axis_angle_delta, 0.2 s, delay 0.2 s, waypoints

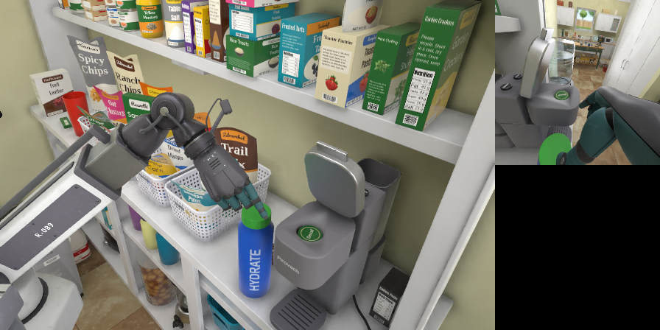R 87 -572 320, 21 -45 -87, -90 -43 0, 56, tips 15 -4 122, 15 98 120, 6 36 86, -8 31 78, -18 32 70. Camera -453 -564 753, 84 0 -55, 1 -100 1

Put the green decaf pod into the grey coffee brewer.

position: 2.0 1.0 -2.6; rotation: 0.74 0.44 -0.51 3.7; gripper: 5.7; thumb: 0.0 0.0 0.0; index: 0.0 0.1 0.0; middle: 0.0 0.0 0.0; ring: 0.0 0.0 -0.1; little: 0.0 0.0 0.0
